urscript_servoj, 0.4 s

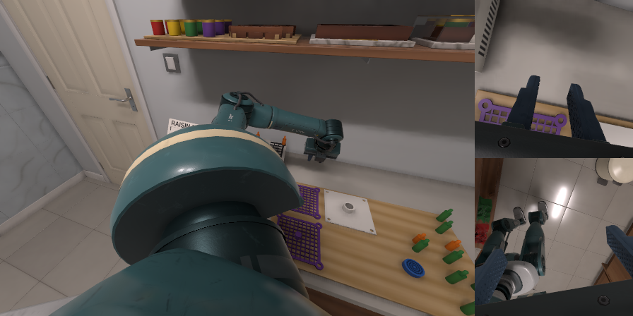R joints 10 131 22 115 -38 97 -146, 284 -305 478, 0 0 -100, 0 -100 0, 110. L joints 70 75 -85 86 -124 67 81, 486 575 133, 26 42 -87, 86 -51 1, 32. Torso joints 487. Base. Head 77 38. Camera 49 84 588, 18 77 -62, 97 -22 0
servoj([0.1790, 2.2904, 0.3892, 2.0117, -0.6716, 1.6973, -2.5560]) # right
rq_move(0) # right
servoj([1.2201, 1.3134, -1.4803, 1.5020, -2.1726, 1.1719, 1.4050]) # left
rq_move(181) # left
set_torso([0.487])
set_base([0.000, 0.000, 0.0000])
set_head([1.3456, 0.6638])

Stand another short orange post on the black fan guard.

servoj([1.2206, 1.1007, -1.4624, 1.5026, -2.2434, 1.2774, 1.5012]) # left
set_head([1.3443, 0.6636])
